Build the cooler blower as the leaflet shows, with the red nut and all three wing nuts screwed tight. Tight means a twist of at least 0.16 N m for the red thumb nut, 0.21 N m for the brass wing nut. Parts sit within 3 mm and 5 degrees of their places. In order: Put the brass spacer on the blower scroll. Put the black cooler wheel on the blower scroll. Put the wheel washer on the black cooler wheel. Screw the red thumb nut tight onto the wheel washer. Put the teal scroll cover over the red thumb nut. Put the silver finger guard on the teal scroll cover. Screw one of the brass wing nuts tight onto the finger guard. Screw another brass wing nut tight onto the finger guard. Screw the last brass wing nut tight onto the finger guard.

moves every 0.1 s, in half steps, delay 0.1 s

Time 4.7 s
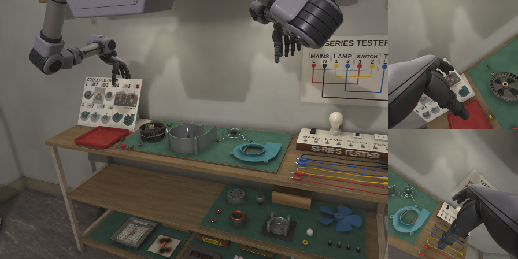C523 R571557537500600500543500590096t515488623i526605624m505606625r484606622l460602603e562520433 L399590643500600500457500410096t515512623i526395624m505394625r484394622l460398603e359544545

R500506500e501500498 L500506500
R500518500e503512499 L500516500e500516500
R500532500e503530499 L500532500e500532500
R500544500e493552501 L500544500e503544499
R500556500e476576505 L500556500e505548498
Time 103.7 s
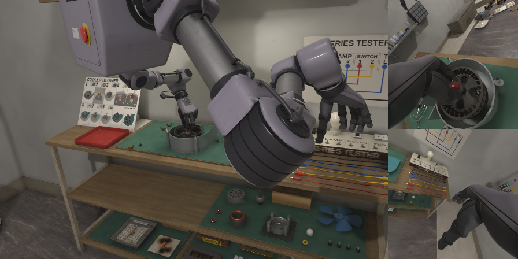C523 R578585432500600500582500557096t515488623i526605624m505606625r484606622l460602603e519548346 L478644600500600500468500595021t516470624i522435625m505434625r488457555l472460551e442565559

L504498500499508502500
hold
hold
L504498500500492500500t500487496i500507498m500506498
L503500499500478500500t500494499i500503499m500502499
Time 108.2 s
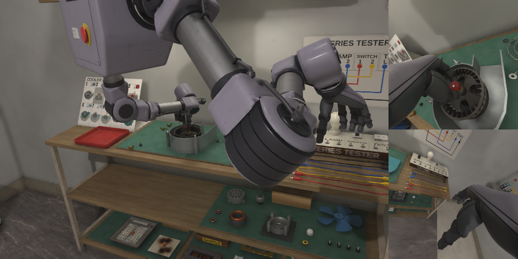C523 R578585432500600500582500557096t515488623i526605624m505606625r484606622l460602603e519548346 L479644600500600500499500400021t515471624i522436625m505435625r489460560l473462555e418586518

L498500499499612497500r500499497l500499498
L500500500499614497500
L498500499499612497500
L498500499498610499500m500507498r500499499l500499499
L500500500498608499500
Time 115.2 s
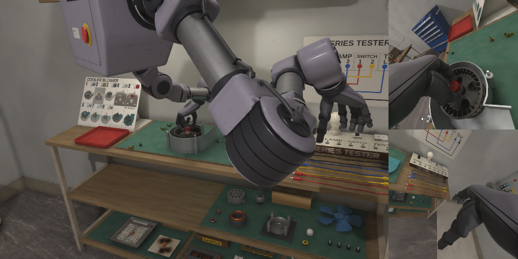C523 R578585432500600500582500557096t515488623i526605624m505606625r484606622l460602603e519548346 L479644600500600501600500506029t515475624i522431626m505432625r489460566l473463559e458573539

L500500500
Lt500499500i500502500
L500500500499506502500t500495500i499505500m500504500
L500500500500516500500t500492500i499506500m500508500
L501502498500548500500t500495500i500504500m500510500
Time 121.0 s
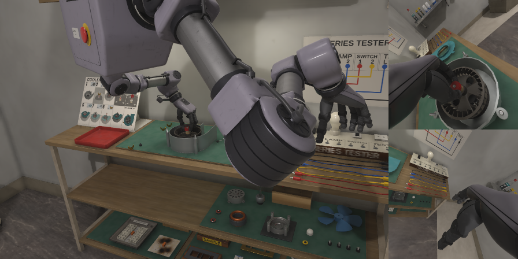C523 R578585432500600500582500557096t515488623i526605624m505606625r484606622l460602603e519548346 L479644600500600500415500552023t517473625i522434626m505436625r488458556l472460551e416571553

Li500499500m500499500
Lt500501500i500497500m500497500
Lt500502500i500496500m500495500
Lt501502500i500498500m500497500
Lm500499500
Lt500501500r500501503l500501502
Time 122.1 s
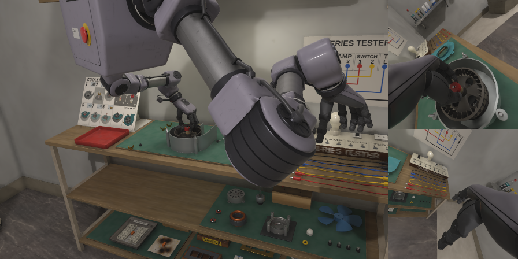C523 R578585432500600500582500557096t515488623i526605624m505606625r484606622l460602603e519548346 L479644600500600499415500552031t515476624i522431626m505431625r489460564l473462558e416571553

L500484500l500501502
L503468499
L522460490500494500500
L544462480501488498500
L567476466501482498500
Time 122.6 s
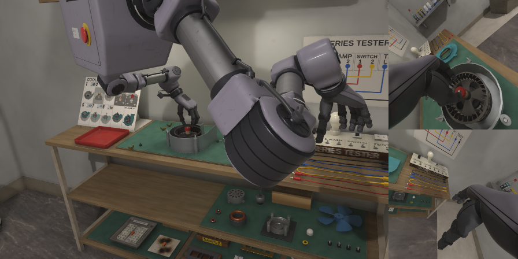C523 R578585432500600500582500557096t515488623i526605624m505606625r484606622l460602603e519548346 L483636598500600500413500549031t515476624i522431626m505430625r489460566l473463559e413572552

L584486458502478496500
L592496455503476497500
L587500457503478497500
L567502466503482499500
L545500478501488498500
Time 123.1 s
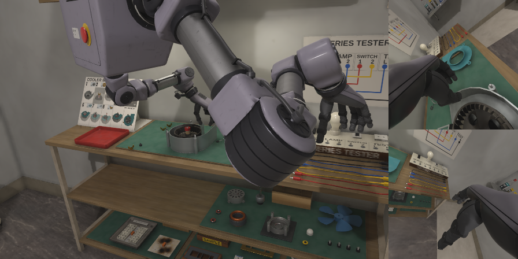C523 R579585431500600500582500557096t515488623i526605624m505606625r484606622l460602603e519548346 L504635587502600502405501531031t515476624i522431626m505430625r489460566l473463560e425579540

L522500490501494498500
hold
hold
hold
B500503495
B499510482
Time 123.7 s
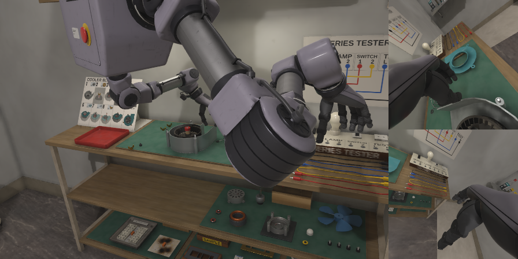C523 R578585432500600500582500557096t515488623i526605624m505606625r484606622l460602603e518548346 L507635586503600502404502529031t515476624i522431626m505430625r489460566l473463560e427580538

B497520464
B496530448
B496535438
B497535438
B497531445
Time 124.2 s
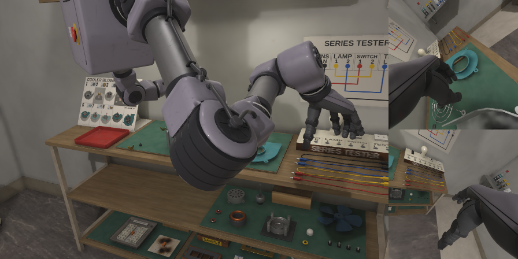C523 R565585421500600500590500543096t515488623i526605624m505606625r484606622l460602603e489548347 L519635585503600502410502544031t515476624i522431626m505430625r489460566l473463560e434580552

B498524459
B499513477
hold
hold
hold
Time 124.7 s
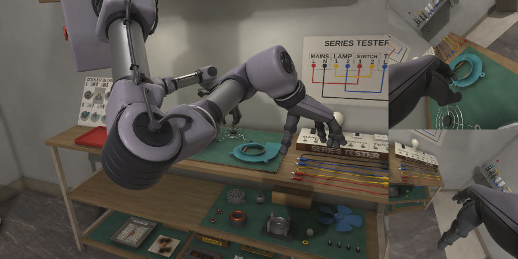C523 R556585416500600500594500533096t515488623i526605624m505606625r484606622l460602603e476548349 L527635584503600501415502553031t515476624i522431626m505430625r489460566l473463560e438580558

hold
hold
hold
L517506486500494500500
L536512468500488500500
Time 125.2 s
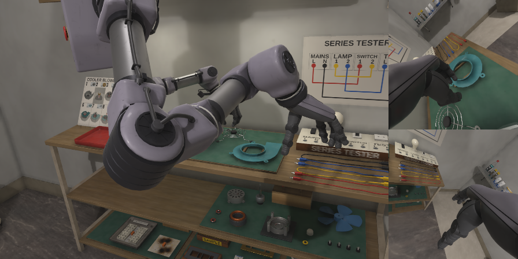C523 R556585416500600500594500533096t515488623i526605624m505606625r484606622l460602603e477548349 L528635583503600501414502551031t515476624i522431626m505430625r489460566l473463560e438581557

L559522445500482500500
L572530436502478501500
L582538429502476501500
L576540433503476499500
L555540450503482499500
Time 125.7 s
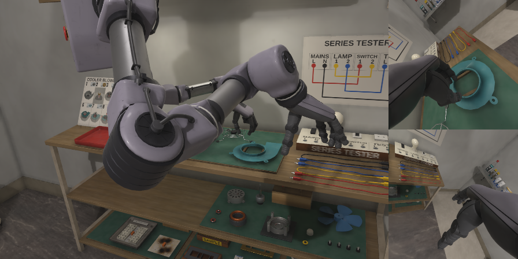C523 R556585416500600500594500533096t515488623i526605624m505606625r484606622l460602603e476548349 L546644567502600502406501534031t515476624i522431626m505430625r489460566l473463560e454582539

L533536469503490499500
L515522487500494500500
hold
hold
hold
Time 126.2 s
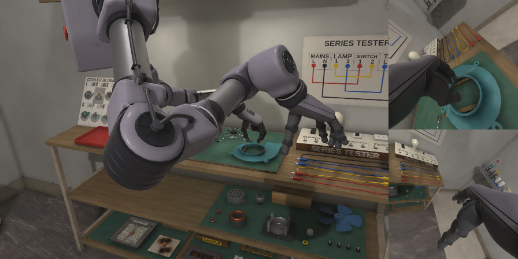C523 R556585416500600500594500533096t515488623i526605624m505606625r484606622l460602603e476548349 L550648563502600502404501529031t515476624i522431626m505430625r489460566l473463560e458581535

hold
Lt500502500i500496500
Lt499515502i502480499m500489501r500500506l500500501
Lt499536498i504458492m500470498r500491528l501501514
Lt500551487i505453485m500449487r497453547l496478540
Lt501544482i504463483m500455484r493415530l487436537
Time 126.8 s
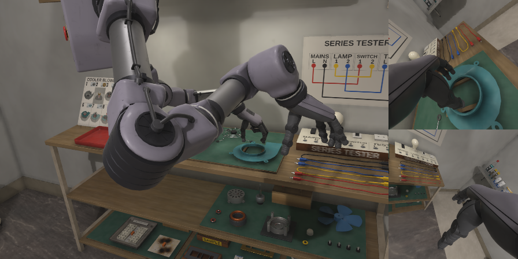C523 R556585416500600500594500533096t515488623i526605624m505606625r484606622l460602603e476548349 L550648563502600502404501529096t514512623i526390619m505398622r488448599l473462580e458581535

Lt501526484i502479488m500468483l482415504
Li501489492r496456488l487438481
Lr498483491
Lr499492495l499494493
L500508500t500498501i499505505m500504504r500504504l501506506
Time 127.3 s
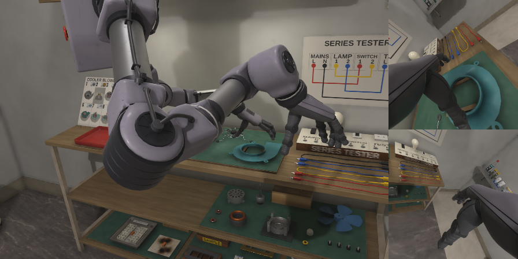C523 R556585416500600500594500533096t515488623i526605624m505606625r484606622l460602603e476548349 L550648563502600502404501529096t515537607i529368605m505367605r481368603l456377585e458581535

L500522504t500494504i499509508m500508507r501510508l502509510
L499532506502500501500t500492507i499511509m500511509r501512510l502510510
L499538508t500489509i499511509m500511509r501511509l502508508
L498536504t500490506i499511508m500511508r501511508l501505504
L499530502t500490505i499506504r501505503l501505503
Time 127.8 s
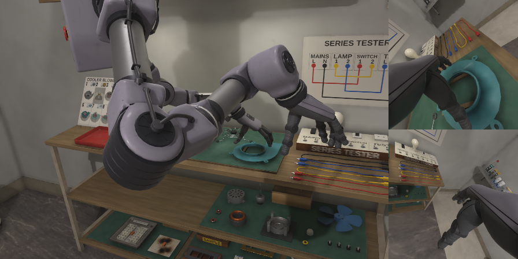C523 R556585416500600500594500533096t515488623i526605624m505606625r484606622l460602603e476548349 L550656565502600503404501529096t515525617i527383618m505382618r483384616l458390597e461580537

L500520500t500492503i499505503m500505503r500504502l501503502
L500514500t500498501i500502501m500501500
L500508500t499495502i499509504m500505501
L500504500t500503498i500502501m500502502
Lt500502498
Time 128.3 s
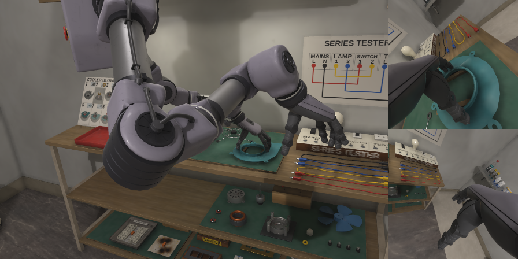C523 R556585416500600500594500533096t515488623i526605624m505606625r484606622l460602603e476548349 L550660565502600503404501529096t515517620i526391622m505388621r483388618l459393599e462579537

Lt500502499i500497499
Lt500492503i500502501m500501500
Lt500481505i500508502m500505500
Lt500501500i500499500m500500499
Lt501499501i499509503m500510503
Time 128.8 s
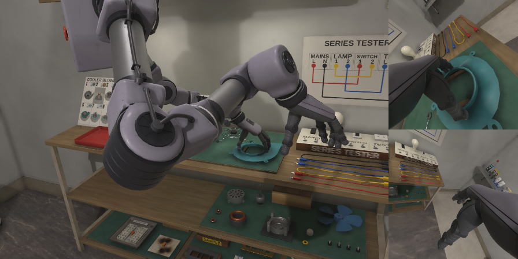C523 R556585416500600500594500533096t515488623i526605624m505606625r484606622l460602603e476548349 L550660565502600503404501529096t515512622i526391622m505390622r483388618l459393599e462579537

Lt502492503i499509503m500510503
Lt502489503i499508503m500511503
Lm500512502
Lm500513502
Lt501487503m500515501
Lt501484504
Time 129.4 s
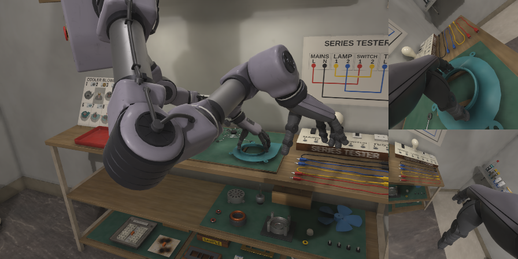C523 R556585416500600500594500533096t515488623i526605624m505606625r484606622l460602603e476548349 L550660565502600503404501529096t516514622i526394624m505395625r483388618l459393599e462579537

Lt502480504
Lt502477505m500514501
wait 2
Lt501484502
hold
Lt501482502i499510502m500508500
Lt502478503m500513501
Lt502475502i499511503m500516501
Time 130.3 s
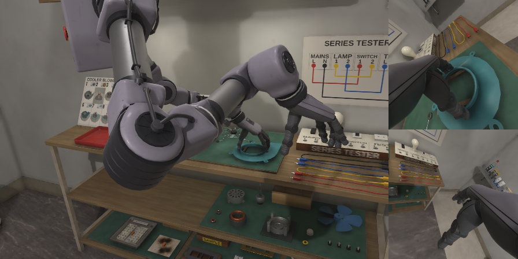C523 R556585416500600500594500533096t515488623i526605624m505606625r484606622l460602603e476548349 L550660565502600503404501529096t517511622i526393623m505393624r483388618l459393599e462579537

Lt502472502
Lt503469502
L503502497t503465501
hold
hold
hold
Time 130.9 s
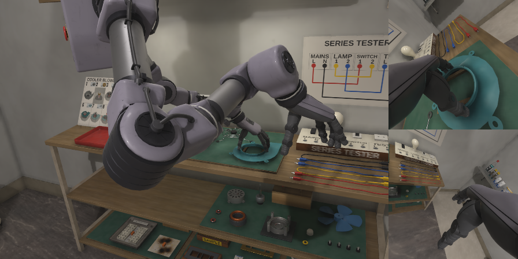C523 R556585416500600500594500533096t515488623i526605624m505606625r484606622l460602603e476548349 L550660565501600504404500529096t518509623i526390622m505391624r483388618l459393599e462579537

hold
L504500495
L504494495
L504484495
L502468501
L495446507
L485428509
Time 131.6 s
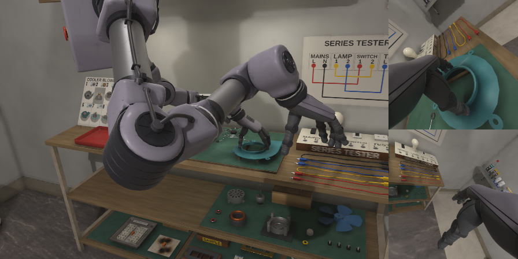C523 R556585416500600500594500533096t515488623i526605624m505606625r484606622l460602603e477548349 L550653565502600503404501529096t519507624i527389622m505390624r483388618l459393599e459581536

L469422517
L454430525
L439438534
L431450537
L426460539
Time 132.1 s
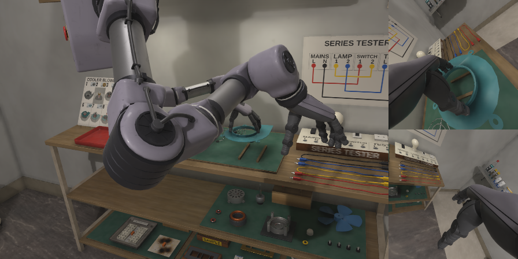C523 R556585416500600500594500533096t515488623i526605624m505606625r484606622l460602603e477548349 L537636571502600504404501529096t519507624i527389622m505390624r483388618l459393599e443585540

L425468541
L421474544
L421480544
L421484544500500500500
L420488543
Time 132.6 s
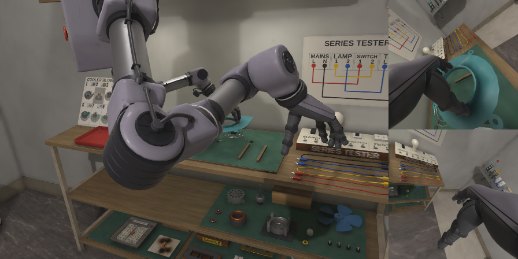C523 R556585416500600500594500533096t515488623i526605624m505606625r484606622l460602603e477548349 L517630583502600504404501529096t519507624i527389622m505390624r483388618l459393599e421582555

L420492543
L420496543
L418502542
L420506543
L420514541
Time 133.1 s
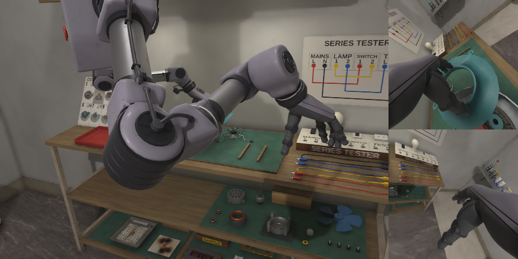C523 R556585416500600500594500533096t515488623i526605624m505606625r484606622l460602603e477548349 L495629594502600504404501529096t519507624i527389622m505390624r483388618l459393599e397566574

L425520541
L442528531
L465528520
L485518509
hold
